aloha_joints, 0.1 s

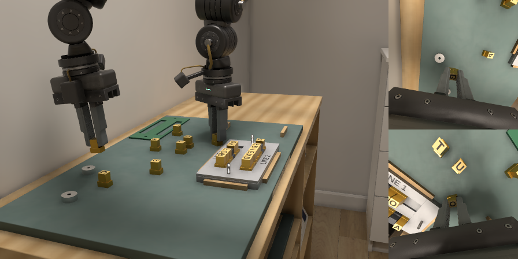R joints 99 7 -118 97 -62 6 -60, 497 -74 41, 0 0 -100, 86 -51 0, 15. L joints 99 8 -122 55 -72 31 52, 634 182 90, -12 -3 -99, -99 -7 12, 15. Torso joints 741. Base. Camera 165 732 307, 42 -86 -28, -90 -43 -3
[1.729, 0.138, -2.135, 0.956, -1.263, 0.545, 0.899, 0.14, 1.725, 0.121, -2.057, 1.695, -1.090, 0.100, -1.052, 0.14, 0.741, 0.000, 0.000, 0.000]

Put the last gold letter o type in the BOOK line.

[1.730, 0.138, -2.134, 0.958, -1.263, 0.545, 0.900, 0.00, 1.730, 0.122, -2.054, 1.699, -1.093, 0.103, -1.050, 0.00, 0.741, 0.000, 0.000, 0.000]
